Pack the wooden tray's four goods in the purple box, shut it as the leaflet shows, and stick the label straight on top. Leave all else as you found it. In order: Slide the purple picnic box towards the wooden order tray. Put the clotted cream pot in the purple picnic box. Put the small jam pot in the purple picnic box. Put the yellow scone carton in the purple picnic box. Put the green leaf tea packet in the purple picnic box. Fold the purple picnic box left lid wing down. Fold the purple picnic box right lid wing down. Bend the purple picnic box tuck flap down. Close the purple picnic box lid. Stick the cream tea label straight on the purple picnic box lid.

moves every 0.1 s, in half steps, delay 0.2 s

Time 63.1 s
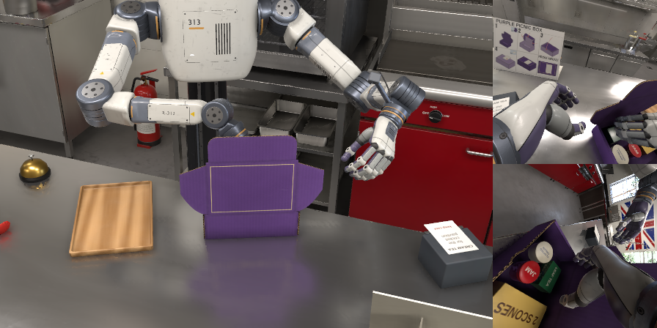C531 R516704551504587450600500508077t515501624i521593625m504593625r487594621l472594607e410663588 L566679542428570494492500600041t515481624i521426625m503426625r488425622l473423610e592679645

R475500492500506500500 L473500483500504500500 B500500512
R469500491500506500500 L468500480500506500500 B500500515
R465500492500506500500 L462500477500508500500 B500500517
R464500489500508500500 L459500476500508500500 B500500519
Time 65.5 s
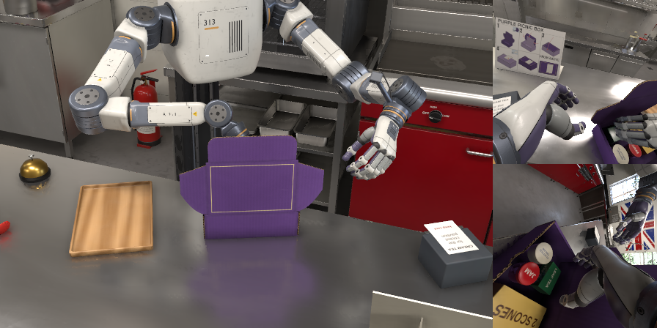C531 R517705551505587450600500508077t515501624i521593625m504593625r487594621l472594607e409662575 L567679543428569494491500600041t515481624i521426625m503426625r488425622l473423610e583671646

L500500500
hold
hold
R500500500
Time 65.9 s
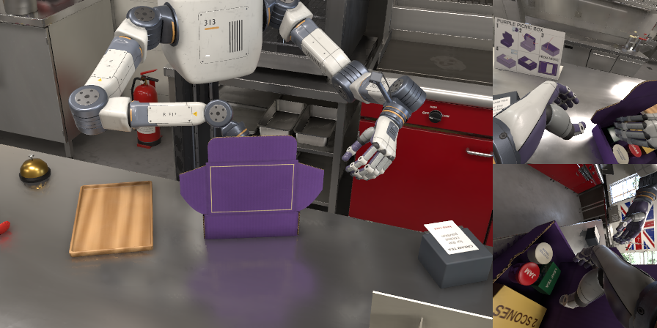C531 R517705551505587450600500509077t515501624i521593625m504593625r487594621l472594607e409662575 L567679543428569494492500600041t515481624i521426625m503426625r488425622l473423610e583671646

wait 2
R482494506498490500500t500511500i500489500m500489500r500489500l500490502 Lt500508500i500492500m501492501r500492500l500493500
R462488512496480499500t500508500i500496500m500498500r500494500l500495502
R440482517495470497500t500503500i500497500m500497500l500493501 Lm500494500l500494499
R429478520495464497500t500503500i500496500m500496500r500496500
